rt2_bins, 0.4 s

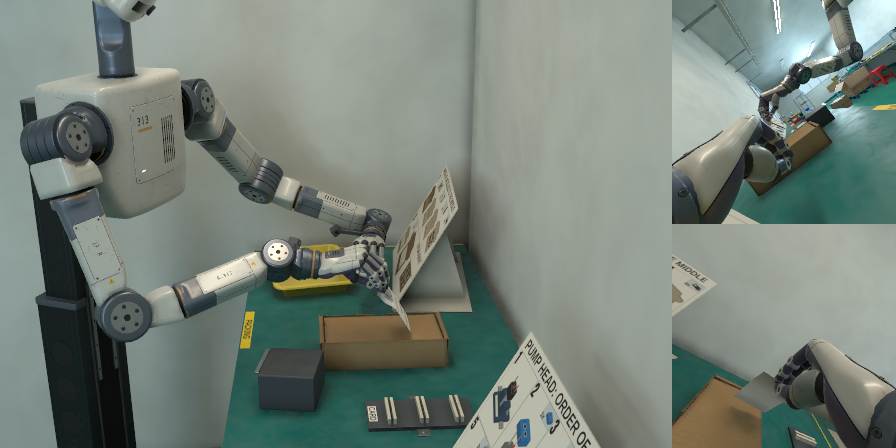R 575 114 180, 63 33 -71, 67 24 70, 0, tips 15 40 124, 21 51 125, 4 51 125, -12 48 121, -28 49 109. L 443 333 91, 16 -69 -71, -16 69 -71, 0, tips 15 -43 123, 21 -54 125, 4 -49 125, -13 -51 121, -27 -53 109. Base. Camera 1121 -1428 846, -37 88 -31, 92 38 -2

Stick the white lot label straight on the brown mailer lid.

0 123 150 123 130 129 130 255 128 128 128 128 128 128 128 128 128 128 128 128 128 128 128 128 128 128 128 128 128 255 128 128 128 128 128 128 128 128 128 128 128 128 128 128 128 128 128 128
